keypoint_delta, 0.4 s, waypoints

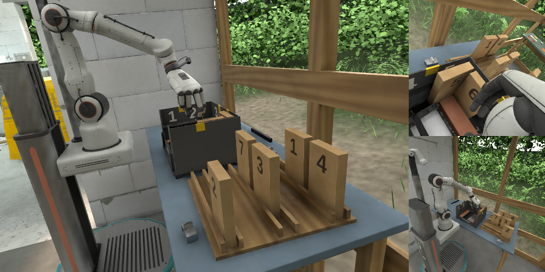R -76 253 1041, -4 99 10, 64 10 -76, 42, tips 21 35 176, 33 98 178, 9 98 178, -14 57 89, -31 57 79. Base. Camera 475, -4 32 95, 99 11 0

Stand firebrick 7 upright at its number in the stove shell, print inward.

R545455436490506467526495496t500500500i500500500m500500500r500500505l501500504 B500500500
